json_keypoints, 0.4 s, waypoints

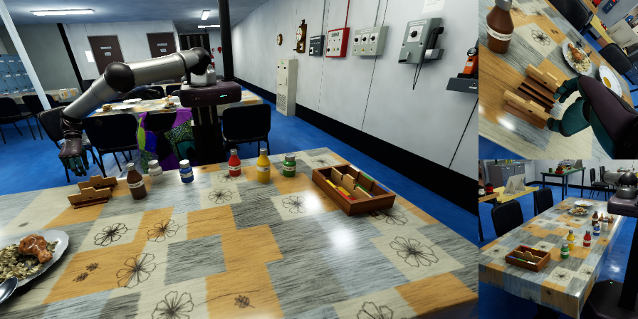R 224 -544 855, 0 0 -100, 100 7 0, 39, tips 15 20 124, 24 74 125, 7 74 125, -10 40 66, -21 39 60. Base. Camera 1138 -37 1256, -88 16 -44, 20 98 -6
{"arm": {"points": [223.5, -544.6, 975.4, 194.4, -546.2, 855.3, 253.1, -542.2, 855.4], "thumb": [15.2, 19.8, 124.3], "index": [23.9, 73.5, 125.3], "middle": [6.6, 73.7, 125.4], "ring": [-9.8, 40.4, 65.8], "little": [-21.3, 38.7, 59.6]}, "base": [0.0, 0.0, 0.000]}

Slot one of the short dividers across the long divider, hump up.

{"arm": {"points": [222.5, -545.4, 972.7, 193.2, -547.6, 852.6, 252.3, -543.6, 852.7], "thumb": [15.4, 19.9, 124.3], "index": [24.3, 73.9, 125.6], "middle": [6.6, 73.8, 125.4], "ring": [-9.9, 40.8, 65.3], "little": [-21.1, 38.8, 59.6]}}
